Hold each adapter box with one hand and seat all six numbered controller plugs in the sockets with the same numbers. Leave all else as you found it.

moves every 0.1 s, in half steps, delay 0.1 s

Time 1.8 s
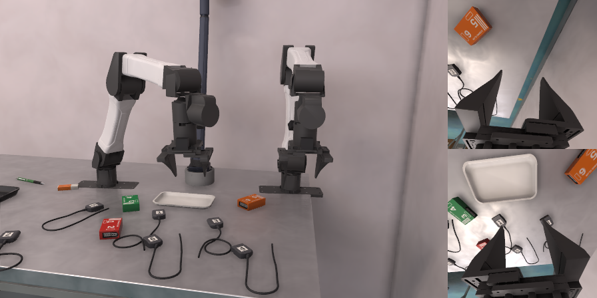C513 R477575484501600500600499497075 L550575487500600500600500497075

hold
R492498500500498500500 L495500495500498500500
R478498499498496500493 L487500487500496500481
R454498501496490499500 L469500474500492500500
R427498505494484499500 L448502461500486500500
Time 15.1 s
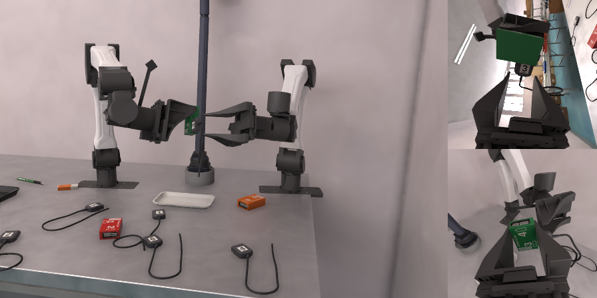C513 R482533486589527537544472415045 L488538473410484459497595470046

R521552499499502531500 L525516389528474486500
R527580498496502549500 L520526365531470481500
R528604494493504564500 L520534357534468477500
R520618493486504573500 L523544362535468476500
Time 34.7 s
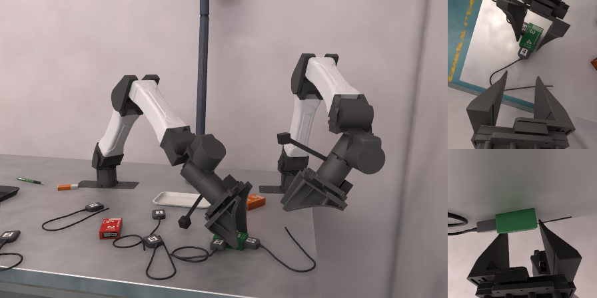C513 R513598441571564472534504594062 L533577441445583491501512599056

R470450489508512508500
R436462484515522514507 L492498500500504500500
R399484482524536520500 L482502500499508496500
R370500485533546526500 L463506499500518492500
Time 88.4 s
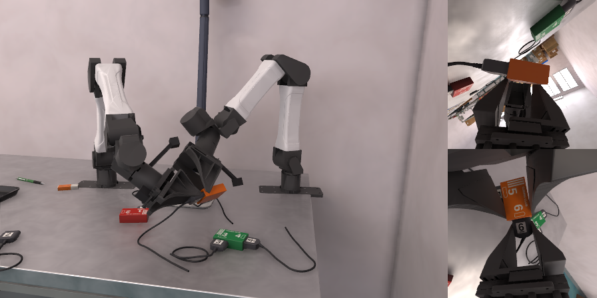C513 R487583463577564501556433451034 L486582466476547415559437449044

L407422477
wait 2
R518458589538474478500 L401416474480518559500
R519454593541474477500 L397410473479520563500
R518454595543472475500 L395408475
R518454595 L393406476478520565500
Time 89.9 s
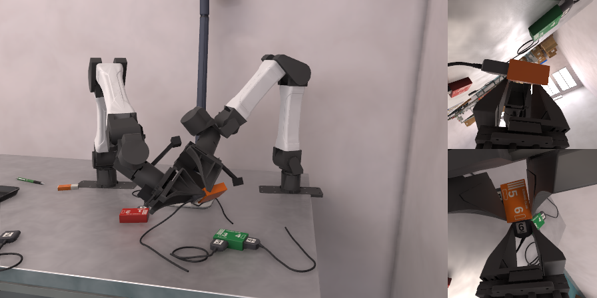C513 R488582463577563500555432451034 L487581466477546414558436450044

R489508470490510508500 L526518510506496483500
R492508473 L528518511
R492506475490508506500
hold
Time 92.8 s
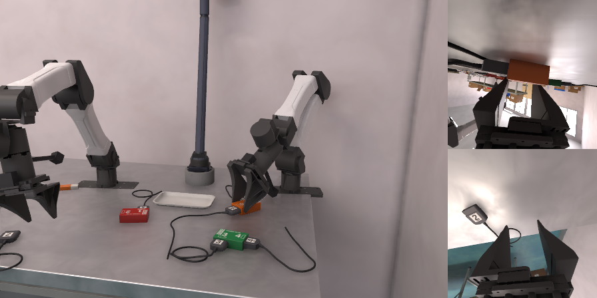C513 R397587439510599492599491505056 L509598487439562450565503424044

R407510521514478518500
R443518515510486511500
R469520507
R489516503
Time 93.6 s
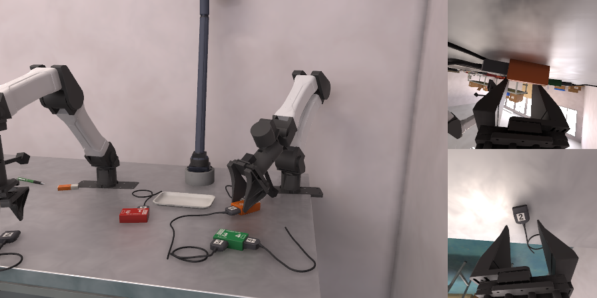C513 R378590443497600502598503520056 L509598487439561450565503424044

hold
R496512499 L504510507505500497516
R494528499 L504508507
R496542499 L502502507
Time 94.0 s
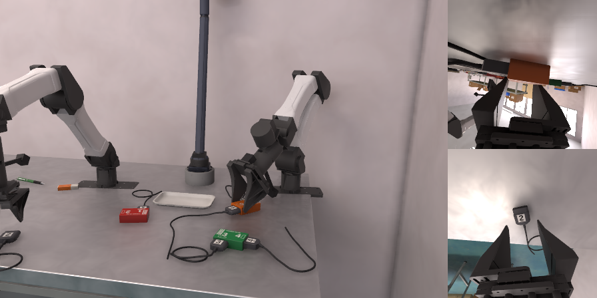C513 R378591443496600502598503520056 L509599487439562451565503424057

R498550500 L499492504
R498544500 L498472500
R498532500500498500460 L495454497500502500500
R498516500500498500460 L483436492500506500500
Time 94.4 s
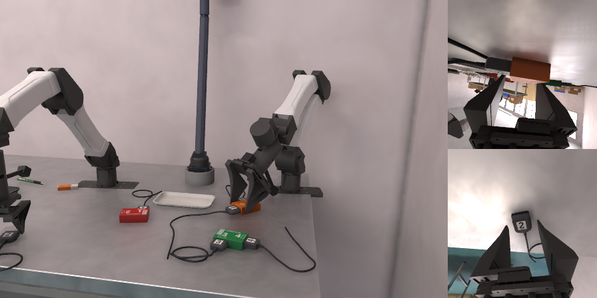C513 R377599443496600501598503520056 L509597487439563452564504424060

R498508500500500500460 L468424488500512498508
R500504500500504502465 L444424478500518498500
R505500503500512502500 L421430469500524498500
R518494511500532500500 L400444463500528500500
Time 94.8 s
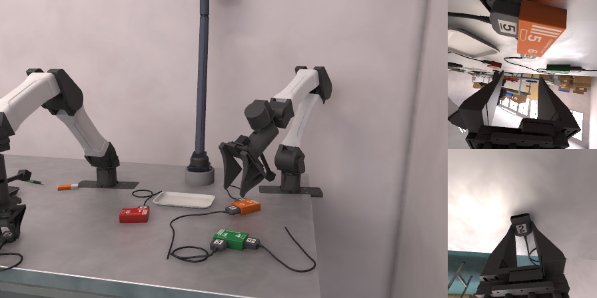C513 R377601443496600501598503520034 L503584485436563455560503420068

R533490518498552500500 L383456463500530500500
R543490525498568500500 L371470465500532500500
R547492528496576501500 L362480465500532500500
R545496527496580501500 L357494469500532500500
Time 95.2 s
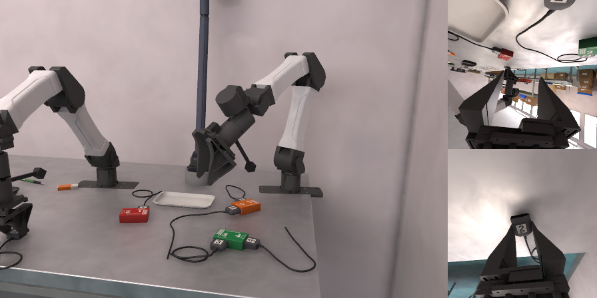C513 R381600445496600501600504497034 L486575479431563466547503412068

R543498525496580501500 L355504477500532500500
R543500527496580501500 L353520487500532500500
R545500527496580501500 L354536498500532500500
R543502527496578501500 L371552506500528500500
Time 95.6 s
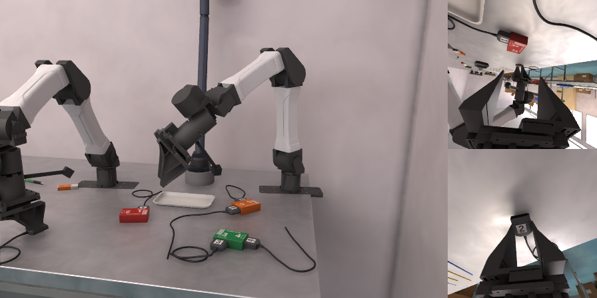C513 R391599451496600501583504444034 L456575473425563482526503403068

R540504522496576501500 L395558509500524500500
R535508519498568500500 L430554510500516500500
R529508517498556500500 L457542506500510500500
R518506511498536500500 L481526502
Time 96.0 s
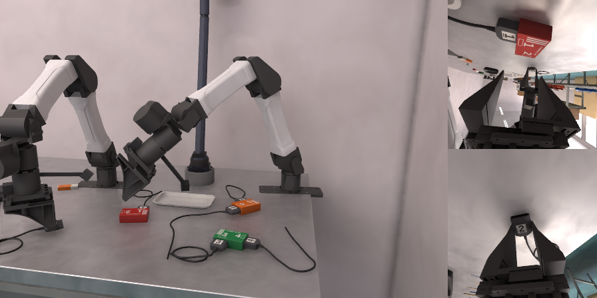C513 R398600456496600501546503411034 L436585474423564493512504401068

R511504507498520501512 L492514500500504502500
hold
hold
hold
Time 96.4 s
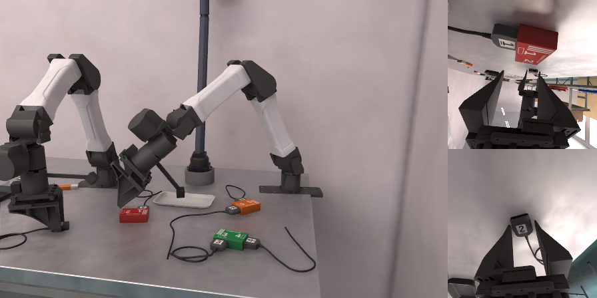C513 R401601458496600501531502405046 L434588474423564495510504401068

R500498498500502498500
R500498500504502484500
R503498503511500470500
R504500507518500451500
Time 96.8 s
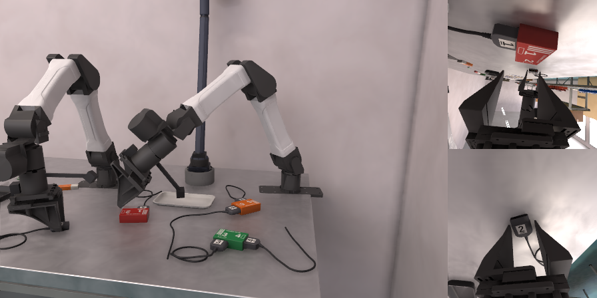C513 R401601458499600502530502405046 L434588474423563495510504401068

R506498508521500437500
R509498506519500437500
R507498504514502450500
R506500501508502469500
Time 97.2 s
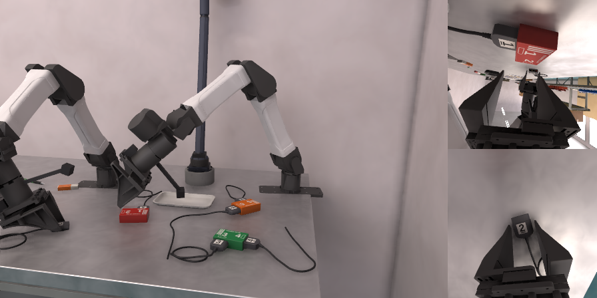C513 R402601459538592515531503405046 L434588474423563495510504401068

hold
hold
hold
R500496502502494500500 L503516497
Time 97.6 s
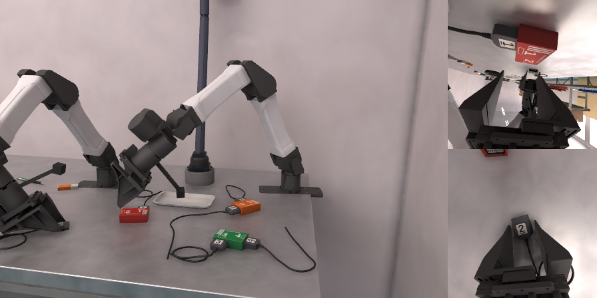C513 R402601459546588516530502405046 L434588474423563495510504401068

R498492501504490501500 L506530491
R493488502504486501500 L506542493
R493488502504484501500 L503546497
R496500501502488500500 L500538500
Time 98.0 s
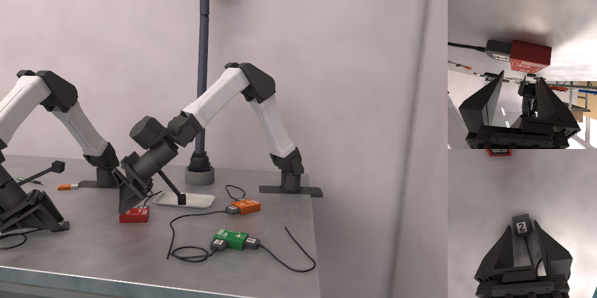C513 R402600459544587519535503406046 L435593473423563495510504401068

R498514500 L500526500
L500514500
R498508500500496502500 L500508500
hold
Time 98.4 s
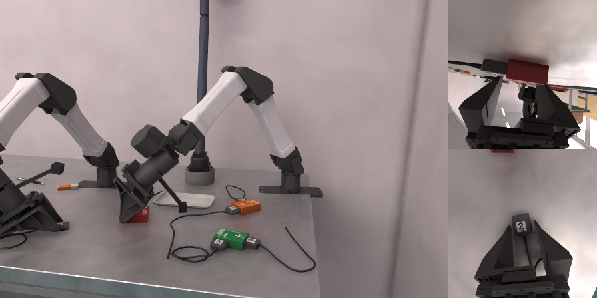C513 R401600459544587522539504408046 L435598473423563495510504401068

R498504500500498502460 L500502500500502500460
R500504500500500500460 L500502500500502500460
R500504500500500500460 L500502500500500500460
R500504502500498500490 L500502500500500500490
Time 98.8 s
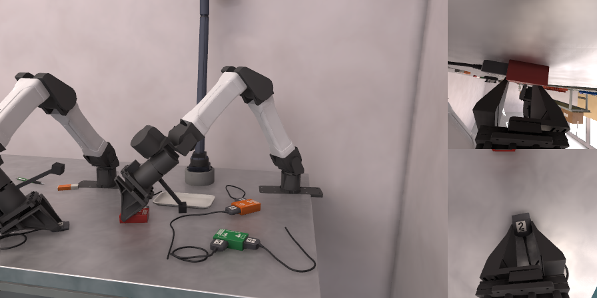C513 R401601458543587522540504408034 L435598473423563495509504401045

R500504502500498500490 L500502500500500500490
R500504502500500500490 L500502500500500500490
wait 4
R498494500500498502500 L500490500
R498482500 L500478498
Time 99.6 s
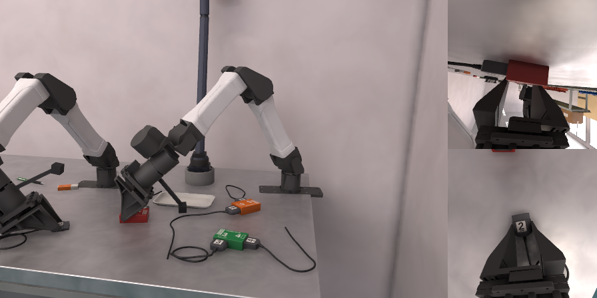C513 R401601459544587522539503408034 L435598473423563495509504401044

R502462499495502503500 L498460491498500500500
R507446496489508502500 L490446481494500501500
R512436493484522498500 L478442462488500499500
R521434489481532495500 L470450443483502496500
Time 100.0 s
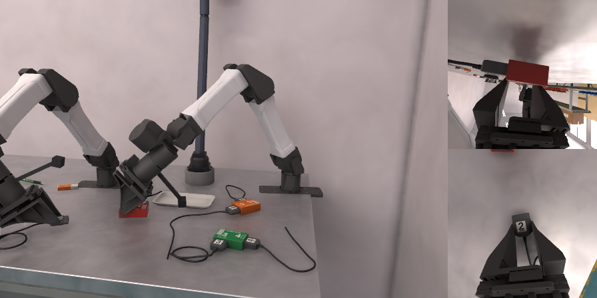C513 R401596458543588520539502408034 L435594473423564495509504401044

R535444484479538493500 L466462430477502494500
R547458483480536491500 L468478428477502492500
R550476488485526492500 L476488445483502494500
R548488495491516494500 L484494465488502497500
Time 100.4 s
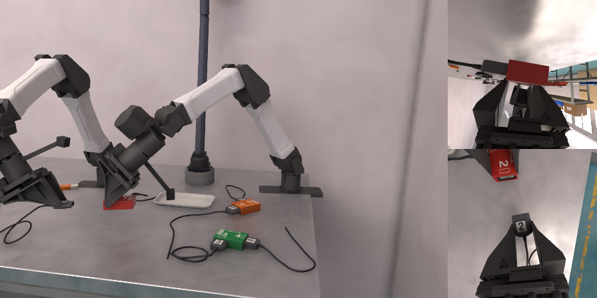C513 R407585455548588497517488402034 L429585461425565487508490401044

R535496498 L492496484
R523500499 L498498491
hold
hold
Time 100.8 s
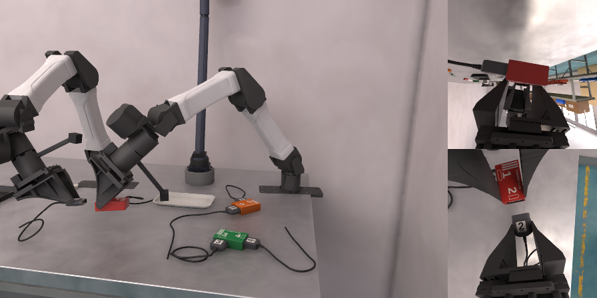C513 R414584455549587491510484402034 L427584457426565485507486401044

hold
R508500502499500498500
R517504504499500496500
R526510504499500496500
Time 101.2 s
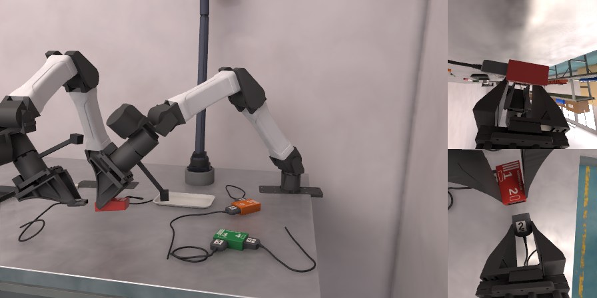C513 R415585455549587491510484402034 L427584457426565485508486401044

R530510503499500496500
R522506501499500496500
R512502501
hold
